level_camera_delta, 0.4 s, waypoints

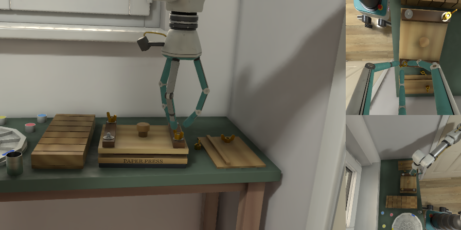R 25 272 816, 0 100 0, 36 0 93, 26, tips 0 -19 200, 17 11 200, -18 5 199. Base. Camera 380, 2 30 95, 100 -5 0

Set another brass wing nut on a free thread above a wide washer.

R500501500500500500499t500500500i500498500m500505500 B500500500
